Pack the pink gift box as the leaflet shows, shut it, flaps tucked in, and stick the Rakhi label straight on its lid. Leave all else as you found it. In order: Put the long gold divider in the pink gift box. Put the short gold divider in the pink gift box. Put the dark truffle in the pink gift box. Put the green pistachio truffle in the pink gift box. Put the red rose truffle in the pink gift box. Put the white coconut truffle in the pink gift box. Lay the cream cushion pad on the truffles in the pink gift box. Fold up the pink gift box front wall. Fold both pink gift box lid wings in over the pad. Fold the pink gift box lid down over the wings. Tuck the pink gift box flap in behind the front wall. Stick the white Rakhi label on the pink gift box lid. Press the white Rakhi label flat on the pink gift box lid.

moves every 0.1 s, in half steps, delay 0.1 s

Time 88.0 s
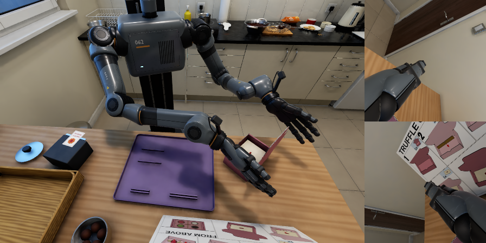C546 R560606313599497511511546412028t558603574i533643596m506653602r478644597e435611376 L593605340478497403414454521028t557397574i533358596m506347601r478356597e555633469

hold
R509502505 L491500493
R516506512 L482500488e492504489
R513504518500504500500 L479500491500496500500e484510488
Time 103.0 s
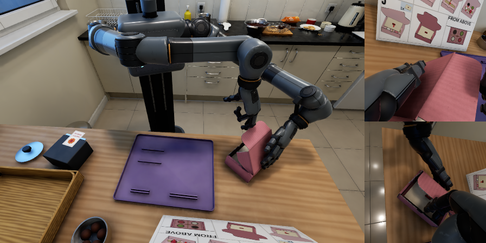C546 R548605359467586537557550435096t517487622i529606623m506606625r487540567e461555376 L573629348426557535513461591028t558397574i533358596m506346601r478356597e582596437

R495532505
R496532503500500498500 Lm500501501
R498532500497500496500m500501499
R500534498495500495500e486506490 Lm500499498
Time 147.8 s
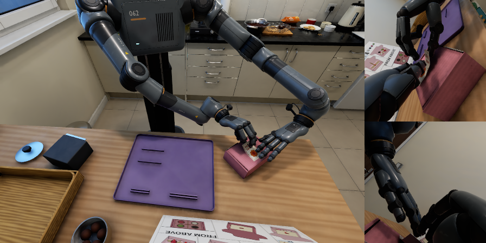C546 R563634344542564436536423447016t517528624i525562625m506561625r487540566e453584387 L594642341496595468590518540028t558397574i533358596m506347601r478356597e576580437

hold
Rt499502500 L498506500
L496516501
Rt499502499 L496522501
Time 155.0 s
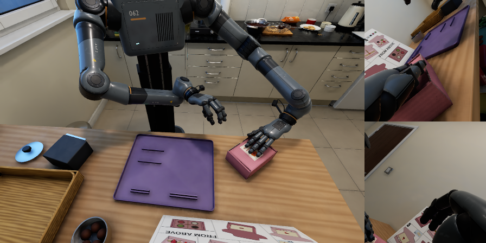C546 R531617360543564436535423447051t517513624i527581625m506581625r487540566e421583371 L585650356484597484580522556030t558397574i533356595m506345599r478355596e577584449

Rt500496500i500504500m500504500 L507476495m500505505
Rt500496500i500504500m500505500 L518476481m500503504
Rt500496500i500504500 L519488477i500499499m500499500r500500499
Rt500494500i501505500m500506500 L514508482i500499499m500498498r500499499
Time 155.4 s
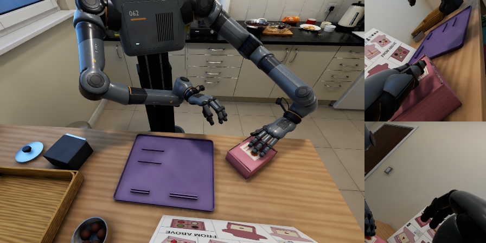C546 R531617360543564436535423447062t517508624i527586625m506586625r487540566e421583371 L588645353485598486581520556027t558397574i533358597m506350604r478357598e578582448

Ri500504500 L509522489m500498498
Rt500494500i501506500m500506500 L503526495m500499498
L500520500r500500499
L500514502m500502502
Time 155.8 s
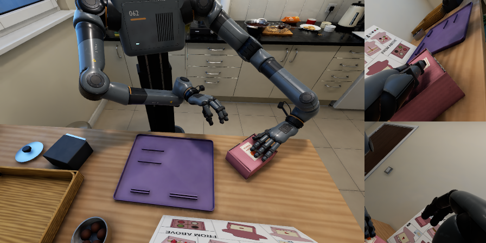C546 R531617359543564436535423447072t516502624i528591625m506591625r487540566e421583371 L589649351485598486581521555029t558397574i533357596m506346599r478355597e576582441

Li500501501m500501502
Lr500502502
Li500502502m500502504
Li500502503m500505506
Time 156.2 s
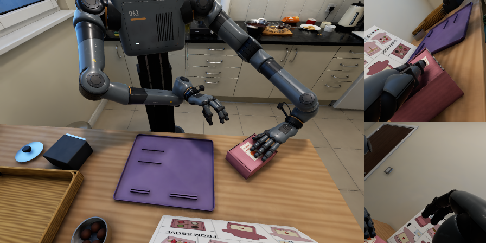C546 R531617360543564436535423447078t516499624i528594625m506594625r487540566e421583371 L589650351484597485580522555031t558397574i534356595m506344597r478354595e576583441

Li500503503
R498500500 Li500503503m500504505r500502503
Li500503503m500506507r500502503
hold
Li500503504r500502503
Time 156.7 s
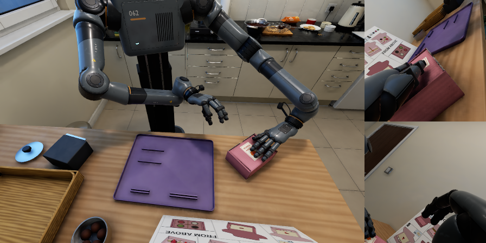C546 R530617360543564436535423447078t516499624i528594625m506594625r487540566e421583371 L589649351484597484580522555030t558397574i533357596m506345599r478355596e576583441

Lm500506507
Rt500497500i500503500m500503500 L500506502m500507507r500502502
L502494502m500507508r501505505
Rt500497500i500503500m500504500 L501480504503502495500m500507507r501505505e513488518
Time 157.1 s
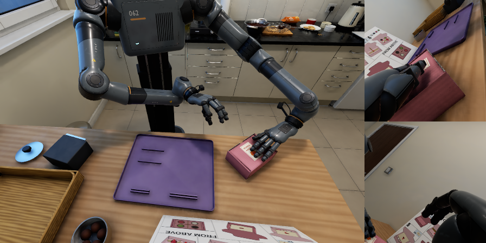C546 R530617360543564436535423447081t516498624i528596625m506595625r487540566e421583371 L589649351484597484580522555028t558397574i533358598m506347601r478357599e576583441

Rt501496500i500504500m500504500 L493478509495506491500i500500499r500499498e517492538
R500498500 L484486516484510486500i500498498m500501501r500496494e515500552
Rt500495499i500505499m500506499 L484504514486508490500i500498497m500496496r499494492
Rt500497499m500504499 L491520507493504495500m500495495
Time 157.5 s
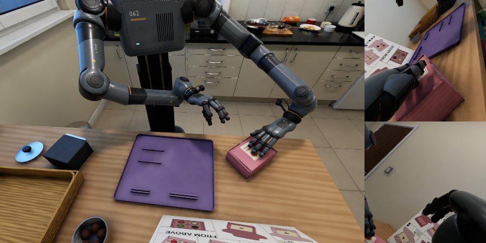C546 R531617360543564436535423447090t517493624i529601625m506600625r487540566e420583371 L587646353490597478584520550026t558397574i533358597m506352606r479360603e579582449

Rt500494498i501505498m500506499 L496530499498502498500m500496496
Rm500504500 L500530498
L500522500i500501502r500497496
Ri500501500 Li500503504m500502502r500498497
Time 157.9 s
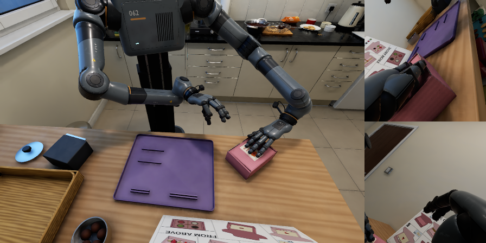C546 R530617360543564436535423447096t517488622i529605623m506606624r487540566e421583371 L587650353490596476585521548030t558397574i534356594m506345599r478358600e578584449

Lr500498497
Li500503504m500503504r500498496
Lm500504504r500498496
Lm500504505r500498496
Li499505506m500505505r500498496
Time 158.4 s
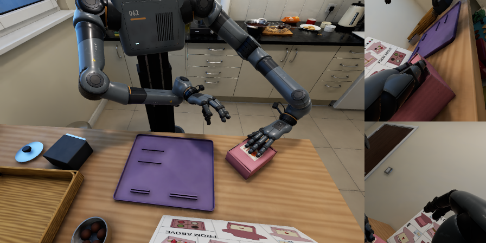C546 R531617360543564436535423447096t517487622i529606623m506607624r487540566e421583371 L587650353488596475585523548031t558397574i534355593m506345598r478357598e577584449

Lr500498495
R500494498 L500504500i499505507m500505506
R500480498 L500490500i499506507r500500497
R500470498e501486490 L502470502m500505506r500500501
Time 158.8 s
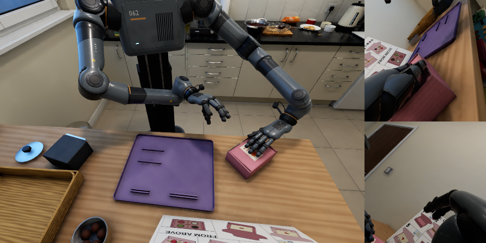C546 R530616360543564436535423447096t517487622i529606623m506607624r487540566e420583371 L586649353488596476585522548029t558397574i533356596m506346600r478355595e577584449

R500468500 L507452505i499505505r500500502
R500472502 L520444515i500499499m500499499
R500486502 L543454534504498499500i500497496m500497497
R500496500 L563462548504498501500i500496496r500501501
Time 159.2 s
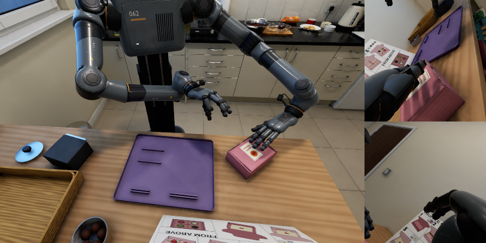C546 R530610360543564436535423447096t517487622i529606623m506607624r487540566e420580369 L590639355491597477585519549026t558397574i533360600m506350604r478355596e580581453

L570468553505498503500
L572470555505498503500i500499499m500499499
L568470551505498503500e514470510
L559472546e513472506
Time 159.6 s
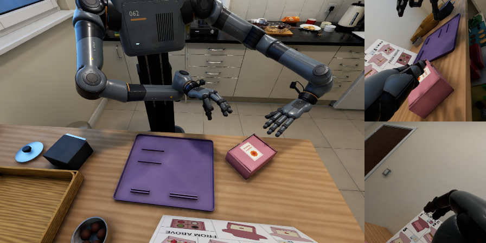C546 R531610360543564436535423447096t517487622i529606623m506607624r487540566e420580369 L605632367489597480584520551028t558397574i533357597m506347602r478356597e584575458

L547478536502498502500
L529486522
L513494508
hold
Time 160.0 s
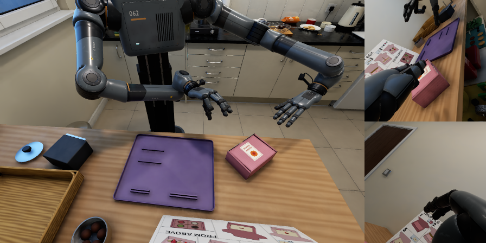C546 R531610360543564436535423447096t517487622i529606623m506607624r487540566e420580369 L614628374488597481583520552028t558397574i533357597m506347601r478356597e586571459

hold
L498500500
hold
hold
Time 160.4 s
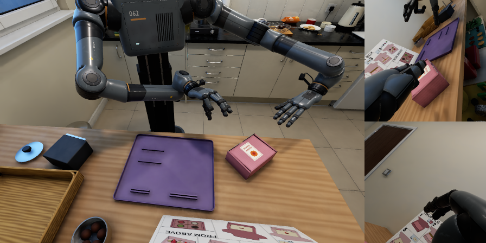C546 R531610360543564436535423447096t517487622i529606623m506607624r487540566e420580369 L614628374488597481583520552028t558397574i533357597m506347601r478356597e586571458

hold
hold
hold
hold
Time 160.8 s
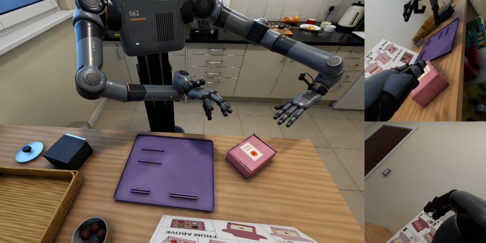C546 R531610360543564436535423447096t517487622i529606623m506607624r487540566e420580369 L614628374488597481583520552028t558397574i533357597m506347601r478356597e586571458

hold
